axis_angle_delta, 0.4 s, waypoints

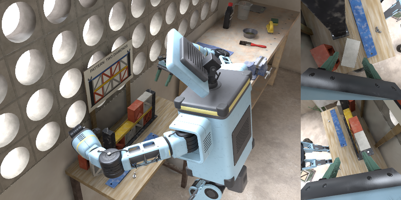R 426 -224 299, 8 54 -84, 99 -14 0, 68. L 491 340 132, -17 -30 -94, -86 50 0, 73. Base. Camera -373 1205 1453, 41 -67 -62, -85 -53 1

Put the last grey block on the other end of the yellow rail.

right position: -2.7 -5.3 1.6; rotation: 0.55 -0.08 -0.83 3.1
left position: 0.0 -0.2 -0.7; rotation: 0.37 0.15 -0.92 0.7
base: 0.0 0.0 0.0
